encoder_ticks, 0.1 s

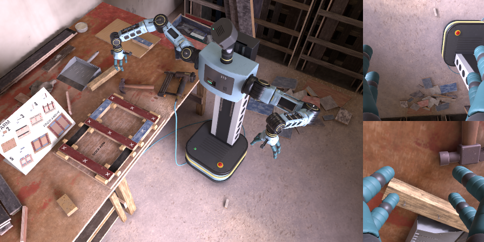R joints 45 115 -68 77 112 -75 -63, 239 -693 922, 0 0 -100, 89 45 0, 65, tips 19 -41 131, 19 41 131, -19 40 131, -19 -40 131. L joints -59 79 87 123 101 -116 115, 310 421 1043, 0 0 -100, 0 -100 0, 112, tips 19 66 131, 19 -66 131, -19 -66 131, -19 66 131. Torso joints 653. Base. Camera 1200 580 2382, -46 -36 -81, -61 79 -1
2557,3352,1276,2930,3325,1196,1328,65,19,-41,131,19,41,131,-19,40,131,-19,-40,131,1377,2948,3032,3449,3193,732,3354,112,19,66,131,19,-66,131,-19,-66,131,-19,66,131,653,0,0,2048

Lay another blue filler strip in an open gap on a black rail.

2558,3354,1276,2933,3324,1197,1329,65,19,-41,131,19,41,131,-19,41,131,-19,-40,131,1377,2946,3033,3449,3193,732,3352,112,19,66,131,19,-66,131,-19,-66,131,-19,66,131,653,-8,-29,1971
